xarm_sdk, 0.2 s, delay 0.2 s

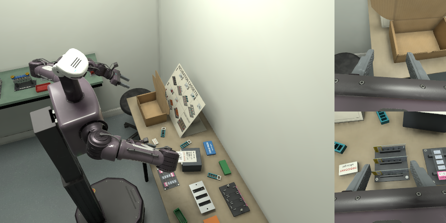R 375 -104 908, 76 -10 -65, -13 -99 0, 75. L 410 400 1048, 72 -26 -64, -34 -94 0, 61. Base. Camera 42 -898 2236, 31 59 -75, 89 -46 0
right.set_servo_cartesian([375.0, -104.3, 908.1, 179.9, -49.7, -7.7])
right.set_gripper_position(580)
left.set_servo_cartesian([409.8, 400.4, 1048.1, 179.7, -50.3, -19.6])
left.set_gripper_position(472)
base.move(0.0, 0.0, 0.0)

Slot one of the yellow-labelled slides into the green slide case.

right.set_servo_cartesian([405.0, -142.0, 959.5, 179.9, -49.8, -5.9])
right.set_gripper_position(551)
left.set_servo_cartesian([409.4, 400.0, 1048.5, 179.7, -50.3, -19.7])
base.move(0.1, -0.2, 0.0)
